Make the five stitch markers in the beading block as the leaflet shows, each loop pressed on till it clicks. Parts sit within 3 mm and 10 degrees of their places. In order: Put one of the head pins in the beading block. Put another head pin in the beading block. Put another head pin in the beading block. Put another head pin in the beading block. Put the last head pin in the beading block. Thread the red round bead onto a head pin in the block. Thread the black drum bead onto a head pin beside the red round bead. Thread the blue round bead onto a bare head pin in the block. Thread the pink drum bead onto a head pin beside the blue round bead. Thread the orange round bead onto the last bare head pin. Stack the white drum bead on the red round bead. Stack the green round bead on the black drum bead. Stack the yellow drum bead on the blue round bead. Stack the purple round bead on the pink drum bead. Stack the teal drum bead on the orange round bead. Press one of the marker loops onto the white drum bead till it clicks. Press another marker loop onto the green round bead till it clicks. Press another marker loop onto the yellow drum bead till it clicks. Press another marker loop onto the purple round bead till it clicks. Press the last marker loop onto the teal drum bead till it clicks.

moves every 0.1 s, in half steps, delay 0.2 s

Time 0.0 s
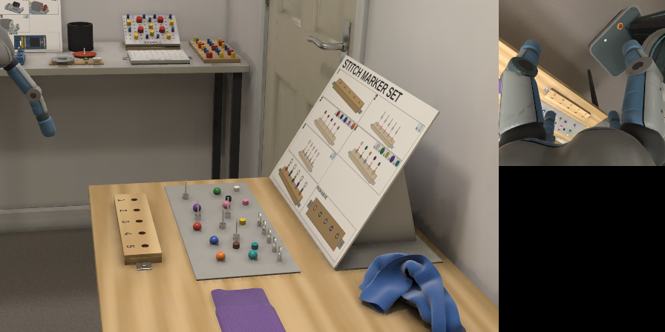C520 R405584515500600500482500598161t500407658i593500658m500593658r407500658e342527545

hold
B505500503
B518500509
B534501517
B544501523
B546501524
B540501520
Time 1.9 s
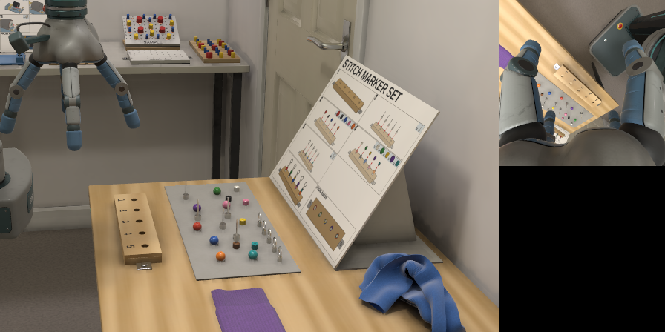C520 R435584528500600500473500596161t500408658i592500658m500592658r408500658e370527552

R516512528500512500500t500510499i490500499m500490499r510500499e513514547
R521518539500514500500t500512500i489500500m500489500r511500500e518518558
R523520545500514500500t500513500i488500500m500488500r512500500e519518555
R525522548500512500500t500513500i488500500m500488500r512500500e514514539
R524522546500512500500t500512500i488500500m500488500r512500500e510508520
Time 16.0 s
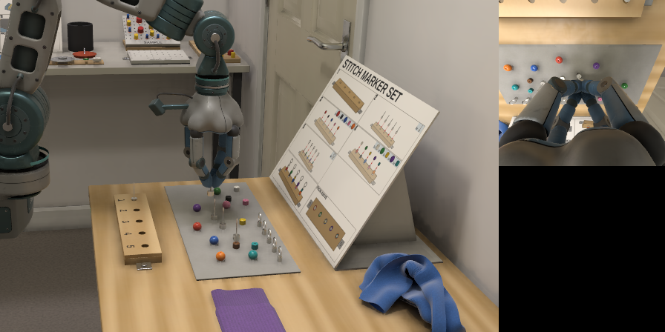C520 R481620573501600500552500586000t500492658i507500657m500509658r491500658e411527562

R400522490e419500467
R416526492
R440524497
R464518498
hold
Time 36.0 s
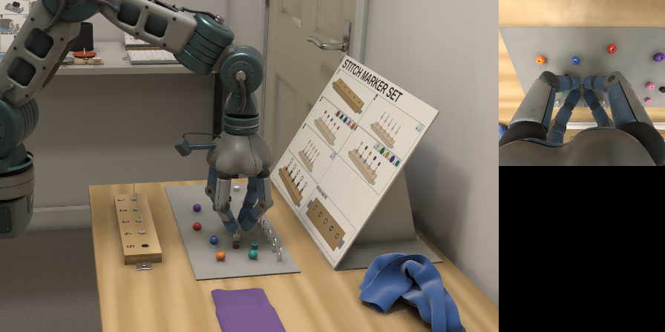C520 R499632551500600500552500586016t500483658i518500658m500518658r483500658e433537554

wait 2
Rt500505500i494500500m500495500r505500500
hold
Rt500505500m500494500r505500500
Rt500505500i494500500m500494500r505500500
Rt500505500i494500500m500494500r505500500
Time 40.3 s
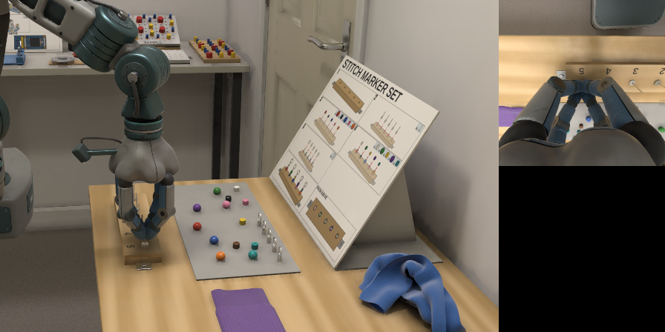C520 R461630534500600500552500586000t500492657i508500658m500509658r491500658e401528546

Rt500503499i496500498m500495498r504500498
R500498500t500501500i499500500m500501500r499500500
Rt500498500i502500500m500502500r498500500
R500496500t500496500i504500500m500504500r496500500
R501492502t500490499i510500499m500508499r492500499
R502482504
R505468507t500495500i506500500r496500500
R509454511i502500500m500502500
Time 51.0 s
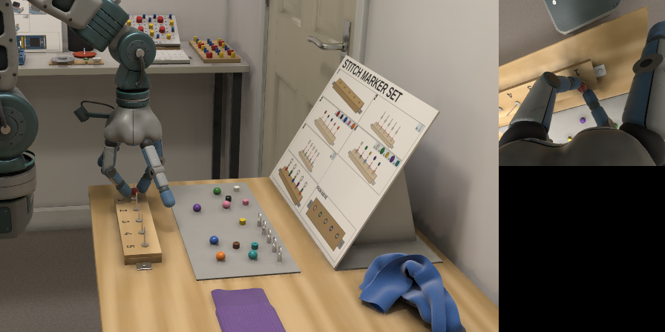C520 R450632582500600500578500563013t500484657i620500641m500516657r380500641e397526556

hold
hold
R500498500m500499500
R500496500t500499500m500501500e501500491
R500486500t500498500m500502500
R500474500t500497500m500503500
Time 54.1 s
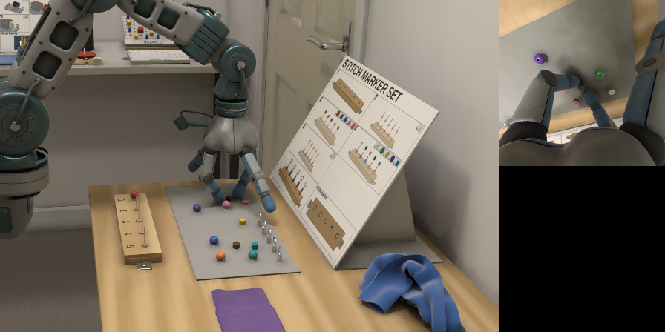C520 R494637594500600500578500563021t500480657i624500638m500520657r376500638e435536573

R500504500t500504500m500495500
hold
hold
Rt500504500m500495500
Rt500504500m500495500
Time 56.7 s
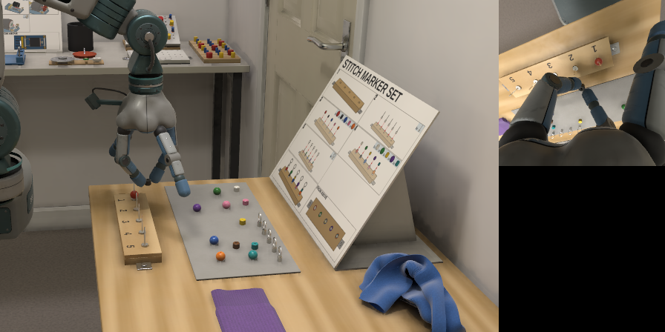C520 R455622571501600500578499563009t500486657i621500641m500514657r382500643e391526552

Rt500502499
hold
R500500500
hold
R500504500
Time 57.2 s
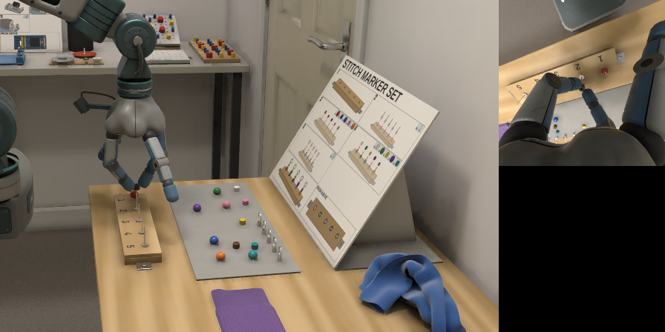C520 R453623570500600500578500563009t500486657i621500641m500514657r382500643e391526552

R500508500
R500512500
R500516500
R500522500
R500524500
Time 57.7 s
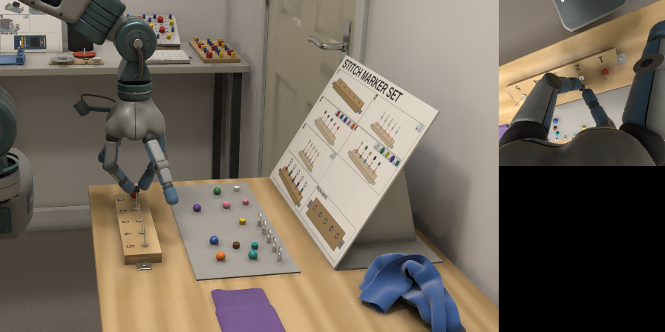C520 R453625570500600500578500563009t500486657i621500641m500514657r382500643e392526552

R500526500
R500522500
R500518500
R498510501
R500504500
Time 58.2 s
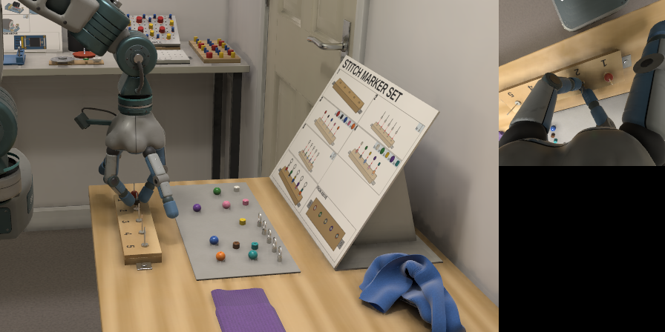C520 R453632570500600500578500563009t500486657i621500641m500514657r382500643e395527553

hold
hold
Rt500501500m500499500
R500496500t500499500m500499500
R502484499t500498500m500502500
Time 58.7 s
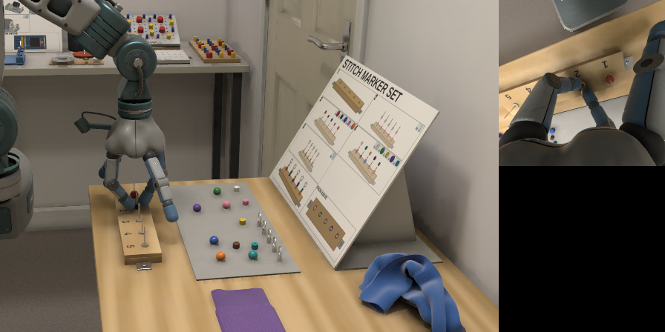C520 R453633570500600500578500563009t500486657i621500641m500514657r382500643e396527553

R508472494t500495500m500504500
R525464483t500494500i501500499m500506500r498500499
R544462471i502500498r496500497
R566470457r496500497
R582482446i502500498m500502500r497500497
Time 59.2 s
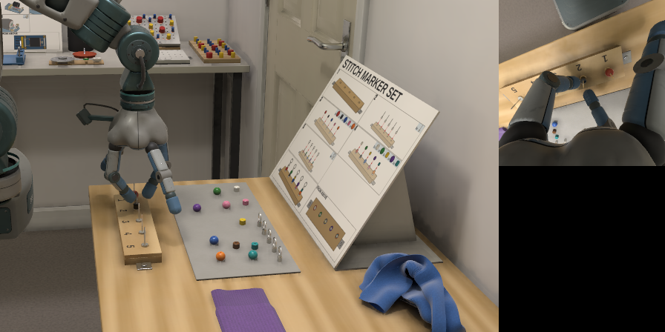C520 R456626568500600500578500563019t500481657i621500641m500518658r381500642e395527553

R590496440r498500498
R592508440
R586518442i501500499r499500499e579524486
R579526450r499500499e571528483
R557528461
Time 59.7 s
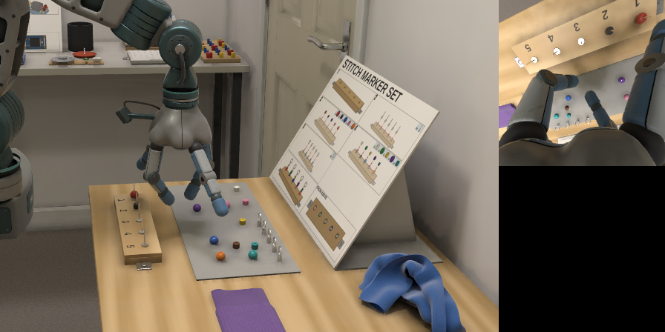C520 R478624553499600501578500563023t500479657i623500639m500521658r377500639e415530552

R538526477
R520516490
hold
hold
hold
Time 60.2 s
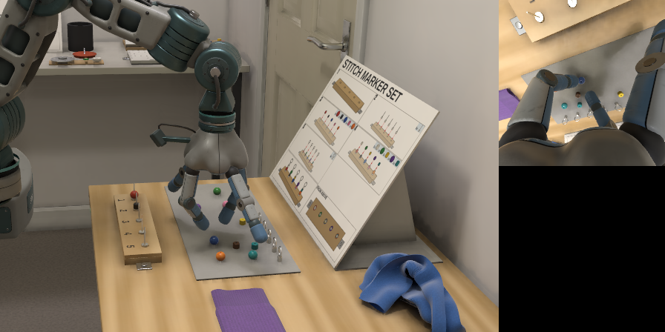C520 R489630546499600501578500563023t500479657i624500638m500521658r376500638e424535550

R501514502
R499528503
R499532503
R500530500
R500522500
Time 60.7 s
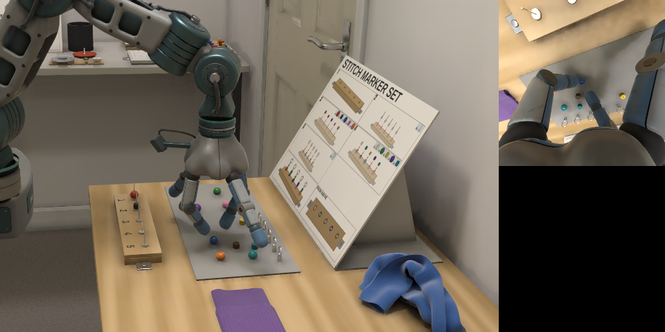C520 R489633546500600500578500563023t500479657i624500638m500521658r376500638e426535550

R500514500
R498508501
hold
hold
Rt500504500m500495500
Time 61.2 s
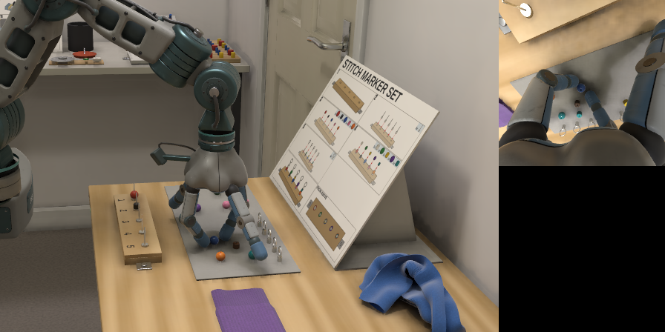C520 R489637546500600500578500563023t500479657i624500638m500521657r376500638e427536550

hold
Rt500504500
Rt500504500m500495500
Rt500504500m500495500
Rt500504500m500495500
R499504498t500500499i499500501m500498498r501500501
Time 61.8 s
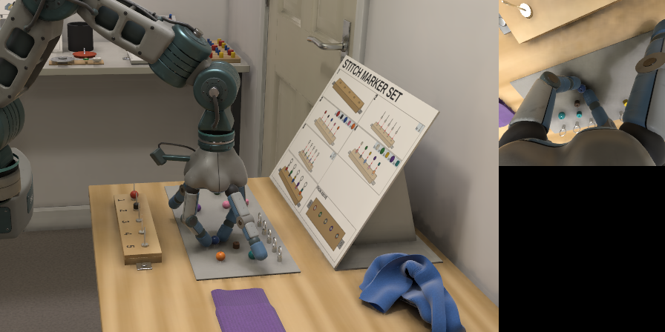C520 R489637546500600500578500563013t500484658i624500638m500516658r376500638e427536550

Rt500500499i498500502m500498498
Rr502500502
Ri498500502r502500502
R496498502
R492488501
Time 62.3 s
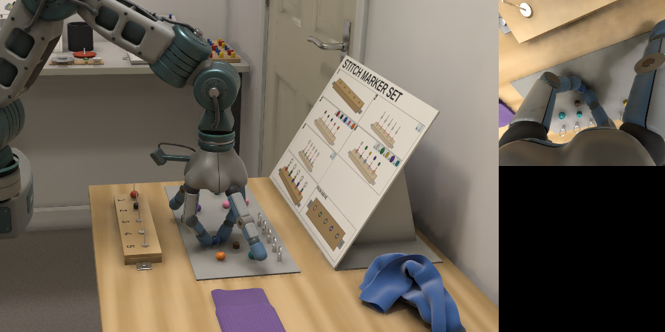C520 R490637546500600500578500563012t500485657i622500640m500516657r378500640e427536550

R481474506r501500501
R466466512
R449464519
R437464525
R427466527
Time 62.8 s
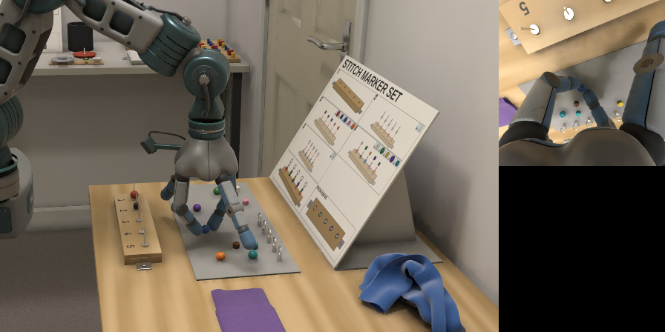C520 R482631548500600500578500563013t500484657i621500641m500516657r379500641e418532550

R423470528
R423476528
R425482527
R436488523m500499499
R453498518
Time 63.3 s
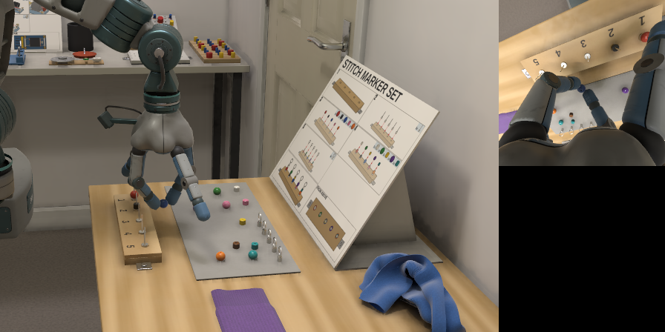C520 R463624555501600500578500563013t500484657i621500641m500516657r379500641e397527551

R472502512
R487502505
hold
hold
hold
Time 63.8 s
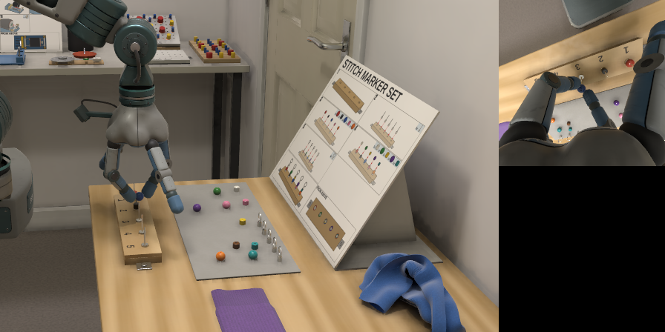C520 R455624558500600500578500563013t500484657i621500641m500516657r379500641e391526550

R500502500
R498506501m500499500
R498510501
R500512500
R500518500
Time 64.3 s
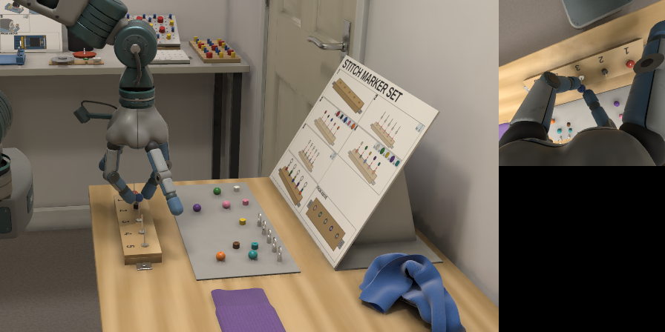C520 R455625558500600500578500563013t500484657i621500641m500516657r379500641e392526551

R500524500
R500526500
R500524500
R500520500
R500516500
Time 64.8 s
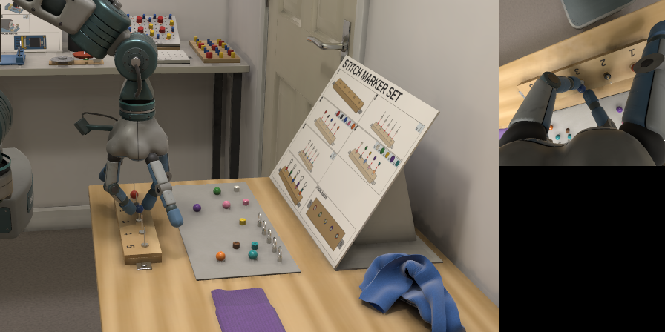C520 R455631558500600500578500563013t500484657i621500641m500516657r379500641e395527551

hold
hold
hold
Rm500499500
R500496500m500499500
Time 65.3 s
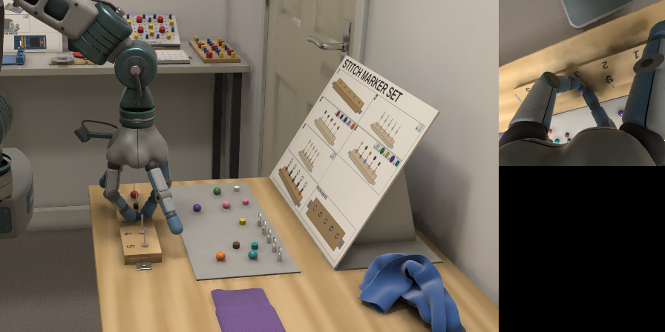C520 R455633558500600500578500563013t500484657i621500641m500516657r379500641e396527551

R500486500500506500500t500498500m500502500
R503474501500512500500t500497500m500503500
R512458508500518500500t500497500
R522450517500522500500t500498500i501500499m500502500r499500499
R544454533500526500500i502500498r498500498
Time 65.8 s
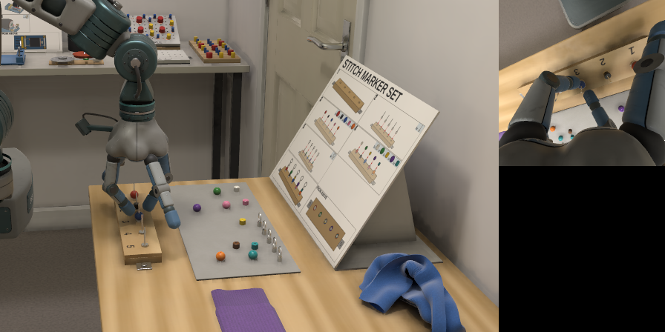C520 R456627559500600500582500557018t500482657i621500641m500518657r379500641e394526551

R565466546500526500500t500499500m500501500r497500497
R579484554500526500500i502500498
R581498557500526500500e583512526
R581510557500526500500
R580516555500524500500
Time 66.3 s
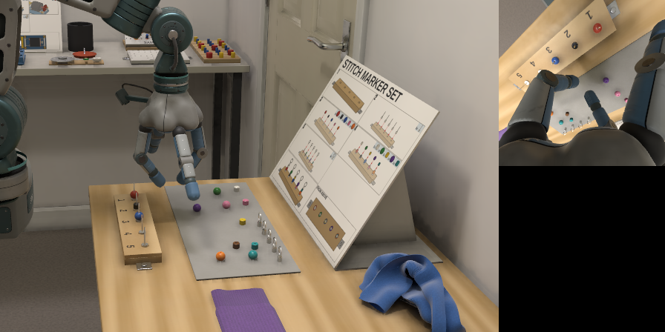C520 R473620571500600500594500535021t500480657i623500639m500520658r377500639e408528557

R580520555499524498500
R577524554501526497500
R574528551501526497500
R567528546499526498500
R552524535499522498500
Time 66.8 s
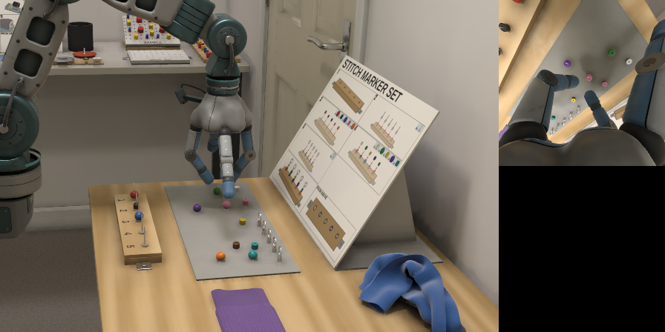C520 R494626585499600500599501512021t500480657i624500639m500520658r376500639e429533567

R534518525501518497500
R518510512501512497500
hold
hold
hold
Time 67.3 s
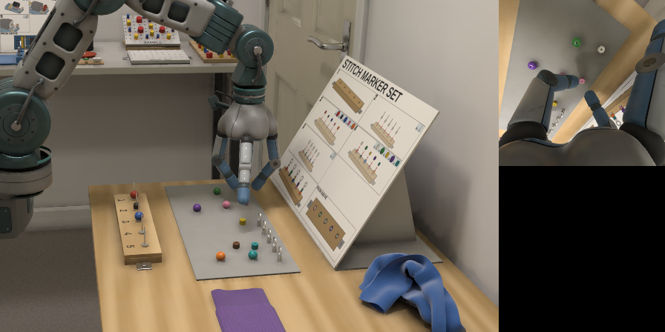C520 R502630591500600500600500498021t500480657i624500639m500520658r376500639e438537572

R502514499
R502528499
R502534499
R500530500
R500522500
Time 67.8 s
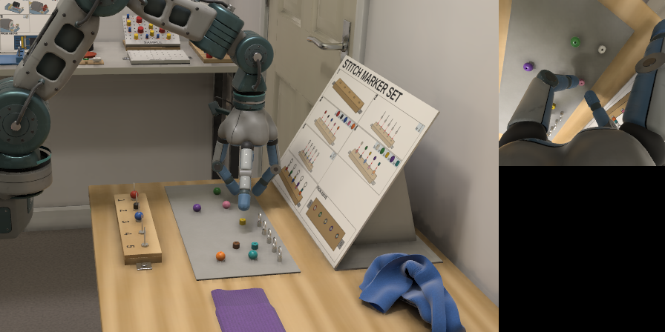C520 R502634591500600500600500498021t500480657i624500639m500520658r376500639e439538573

R500514500
R499508498
hold
hold
Rt500504500m500495500
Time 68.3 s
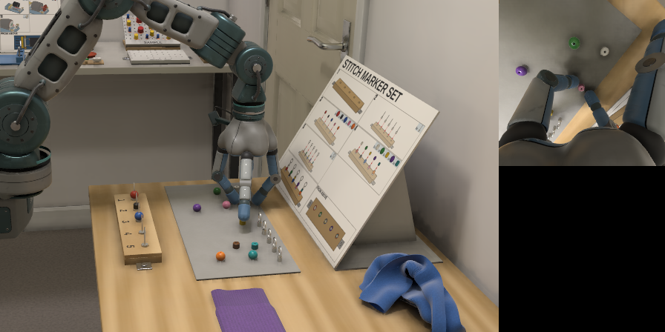C520 R502637591501600500600499498021t500480657i624500639m500520657r376500639e440539573

hold
R500504500
Rt500504500m500495500
Rm500495500
Rt500504500
Rt500501500m500498499
Ri499500501r501500501
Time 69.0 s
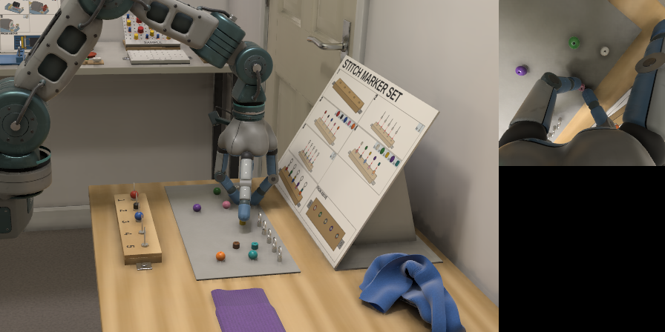C520 R502637590501600500600499498009t500486657i624500639m500514658r376500639e440539573

Rt500500499i498500502r502500502
hold
R497498499
R497484497
R488472488i499500501r501500501
R473466472
R455468454
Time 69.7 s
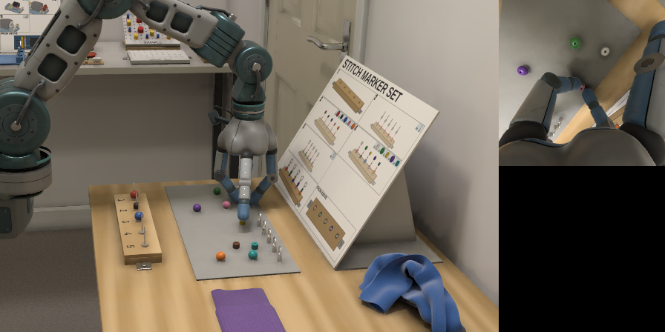C520 R502635590500600500600500498010t500485657i622500640m500514657r378500640e438537572

R442470440
R435474434
R432478431
R431480429
R431482429
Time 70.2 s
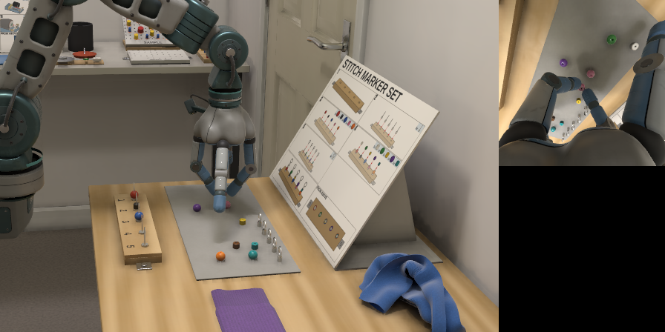C520 R488628576501600500600499498010t500485657i621500641m500514657r379500641e422530562

R431486429
R431488429e430492462
R432490431
R433492435
R447498446
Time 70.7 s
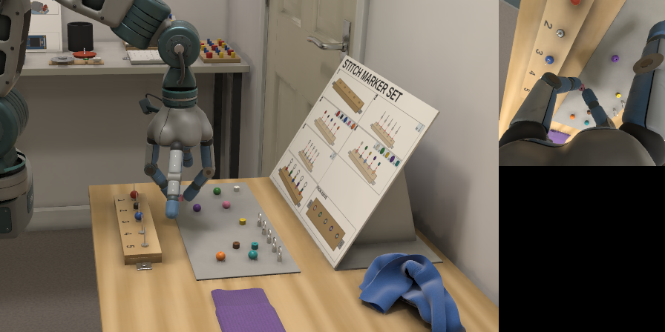C520 R470624557501600500600499498010t500485657i621500641m500514657r379500641e402527552

R461502458
R476504473
hold
hold
hold
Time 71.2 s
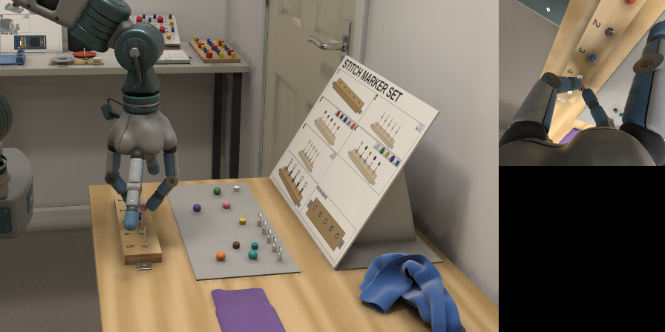C520 R459623546501600500600499498010t500485657i621500641m500514657r379500641e393527549

R500500500
hold
R500502500
R502504499
R503510501
R501514502
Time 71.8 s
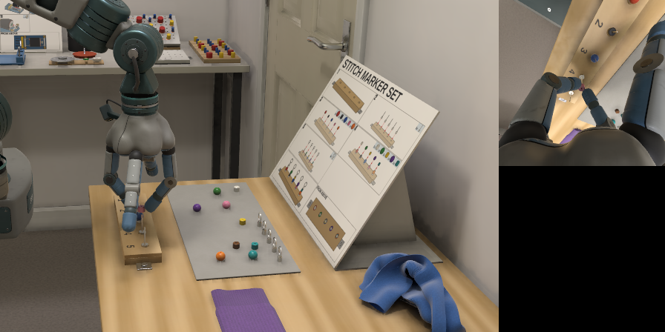C520 R459624546500600500600500498010t500485657i621500641m500514657r379500641e394527549

R498518501
R499522498
R500526500
R500526500
R500520500
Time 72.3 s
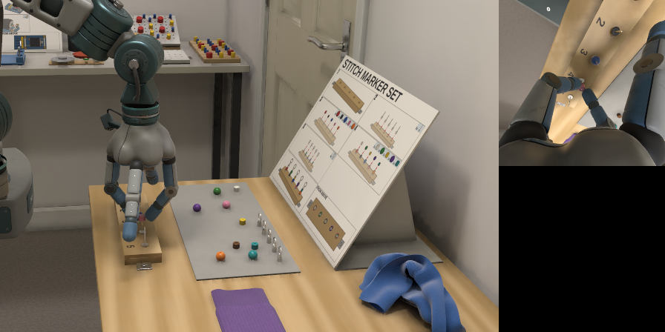C520 R459629546500600500600500498010t500485657i621500641m500514657r379500641e397527549

R500514500
R500508500
hold
hold
hold
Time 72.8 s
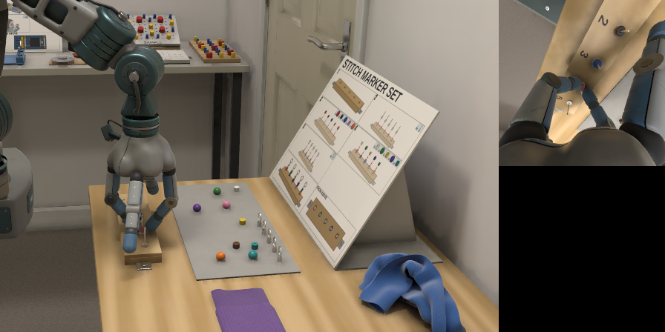C520 R459633546500600500600500498010t500485657i621500641m500514657r379500641e399527549

R500498500m500499500
R500496500500498500500t500501500m500501500
R500486500500492500500t500498500m500502500
R502472499500484500500t500495500m500504500
R509456496500476500500t500494500i501500499m500506500r499500499
R524450490500468500500i502500498r498500498
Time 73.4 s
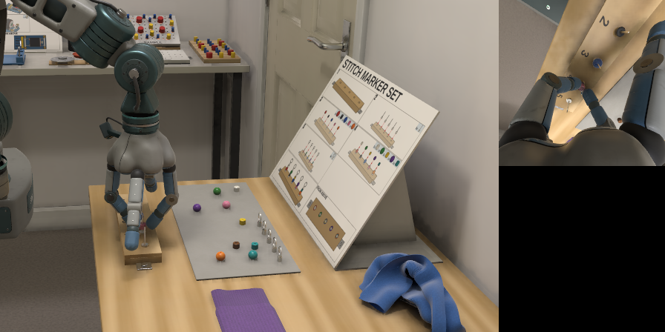C520 R459629546500600500600500504013t500484657i621500641m500516657r379500641e397527549

R552466478500464500500
R577492467499464503500i502500498r498500498
R590514462499466503500i502500498r498500498
R590526462500464500500
R584530462499464498500
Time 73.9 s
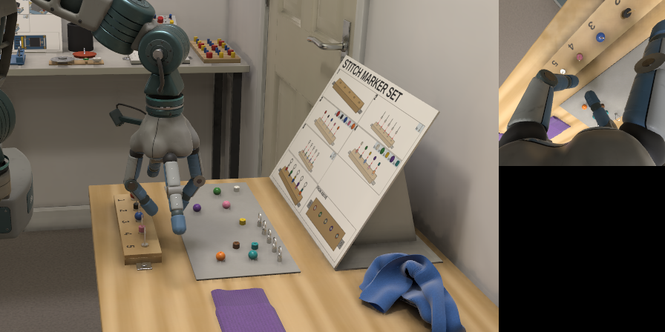C520 R474624539499600501594501535022t500479657i623500639m500521658r377500639e409529548

R579528467498466496500
R563520474498468496500
R544512481499474498500
R524506490497484499500
hold
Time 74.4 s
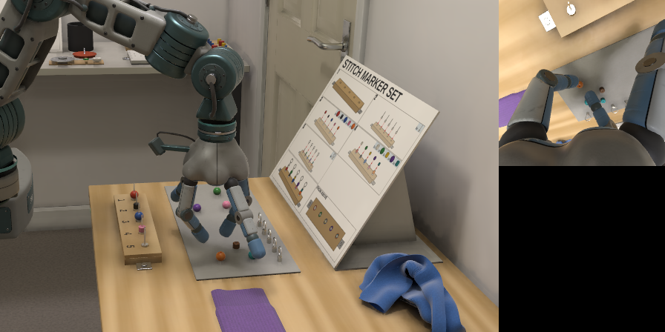C520 R492629531499600501579500561023t500479657i624500638m500521658r376500638e427537544

R500500500499500498500
hold
hold
R500514500
R498528501
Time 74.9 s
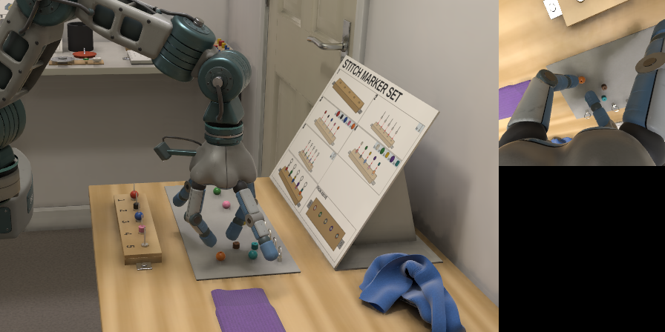C520 R493630531500600500578500563023t500479657i624500638m500521658r376500638e427537544

R500534500e506512493
R500528500
R500520500
R501516502
R500508500
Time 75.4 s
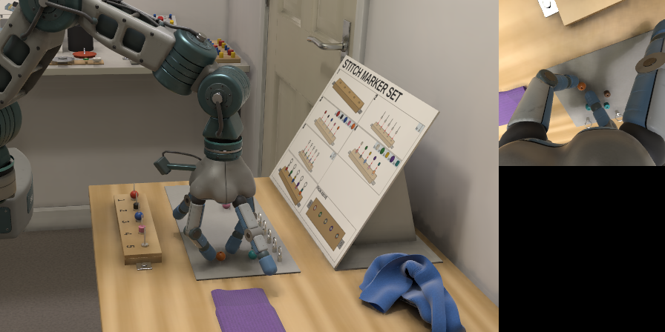C520 R493637531500600500578500563023t500479657i624500638m500521658r376500638e429539543

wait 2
Rt500504500m500496500
hold
Rm500495500
Rt500504500m500495500
hold
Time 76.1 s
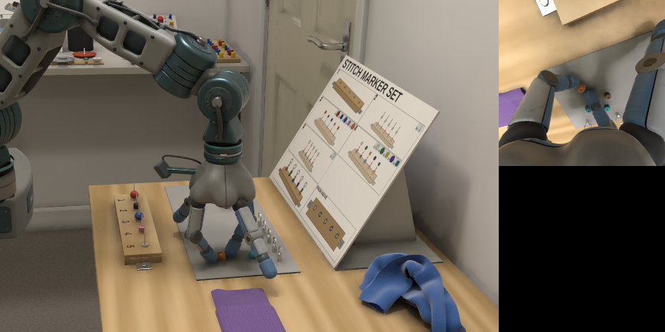C520 R493637531500600500578500563016t500483657i624500638m500518657r376500638e429540543

Rt500502500m500495500
Rt500500499i499500501m500498499r501500501
Ri498500502r502500502
hold
Rt500502500i498500502m500498499r502500502
R494498500
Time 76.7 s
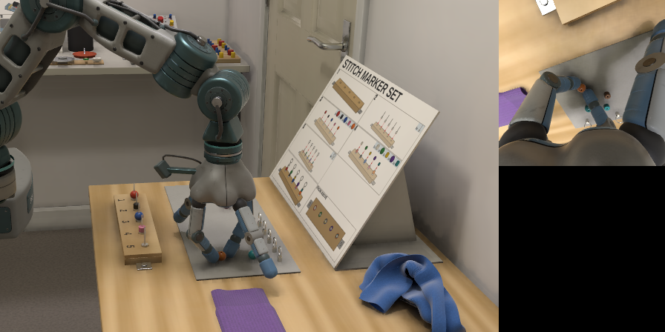C520 R493637531501600500578499563013t500484657i623500639m500515657r377500639e429540543

R485488500t500501500
R472474501
R456462503t500501499
R438456507
R421454509
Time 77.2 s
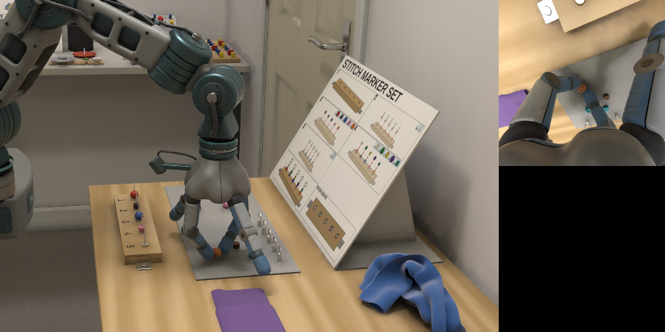C520 R489634531500600500578500563013t500484657i621500641m500515657r379500641e423536544

R412456509
R410462508
R422478507
R444496506
R467506503
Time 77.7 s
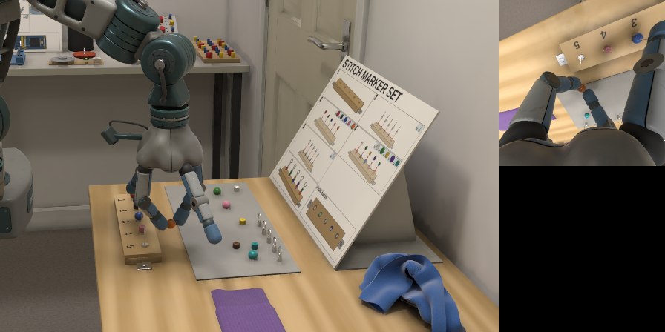C520 R468623533501600500578499563012t500484657i621500641m500515657r379500641e400528546

R486506502
hold
hold
hold
R500502500
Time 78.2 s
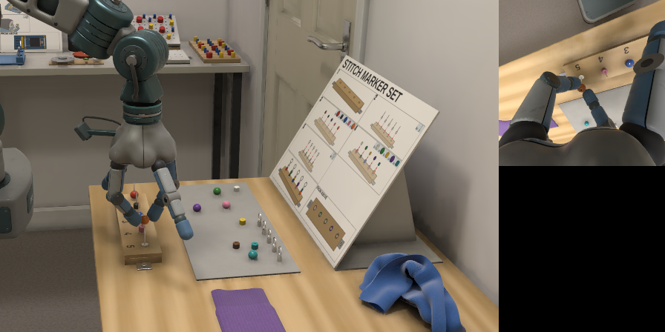C520 R461624534500600500578500563012t500484657i621500641m500515657r379500641e397528546

R500504500
R500508500
R500514500
R500520500
R500524500
